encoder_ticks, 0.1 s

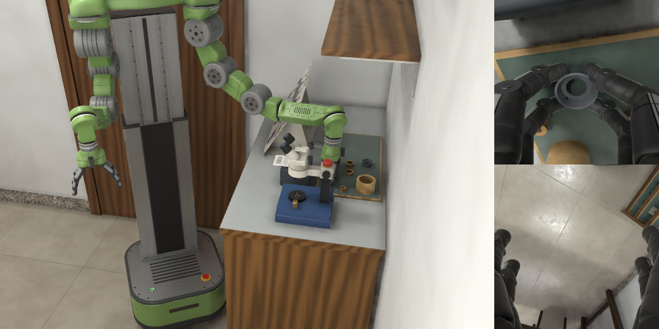R joints 14 -39 69 87 110 160 6, 372 -268 125, 0 0 -100, 0 100 0, 126, tips 18 -74 147, 18 74 147, -18 74 147, -18 -74 147. L joints 46 22 27 46 141 116 56, 442 575 28, 0 0 -100, -77 63 0, 12, tips 19 13 146, 18 -15 146, -18 -15 146, -18 15 145. Torso joints 844. Base. Camera 1938 -200 1155, -81 24 -54, 29 96 -1
2205,1610,2830,3035,3297,3864,2116,126,18,-74,147,18,74,147,-18,74,147,-18,-74,147,2574,2301,2350,2573,3655,3371,2680,12,19,13,146,18,-15,146,-18,-15,146,-18,15,145,844,0,0,2048

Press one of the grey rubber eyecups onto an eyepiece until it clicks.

2205,1610,2830,3035,3297,3864,2116,126,18,-74,147,18,74,147,-18,74,147,-18,-74,147,2574,2301,2350,2573,3655,3371,2680,0,18,0,140,18,4,138,-18,4,137,-18,-4,137,844,0,0,2048
